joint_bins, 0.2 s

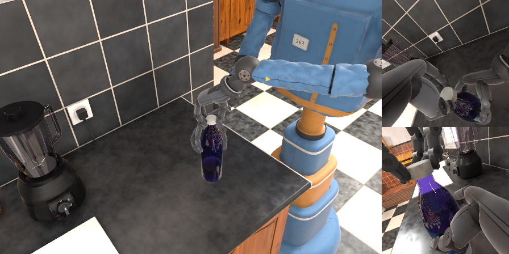R joints 15 12 -33 100 -6 -47 93, 549 -49 141, 42 69 -59, 86 -52 0, 65, tips 17 6 124, 27 86 124, 6 90 124, -16 86 121. L joints 86 15 -90 77 82 -51 5, 551 -47 263, 1 0 -100, -52 86 -1, 23, tips 17 -25 123, 25 -67 126, 6 -63 124, -13 -57 121. Torso joints 550. Camera 1073 535 879, -47 -61 -64, -77 64 -5

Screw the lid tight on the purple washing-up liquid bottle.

128 128 128 128 128 128 128 134 128 128 128 128 128 128 128 128 128 128 127 128 122 124 139 110 156 119 69 23 128 128 128 128 128 128 128 128 128 128 128 128 128
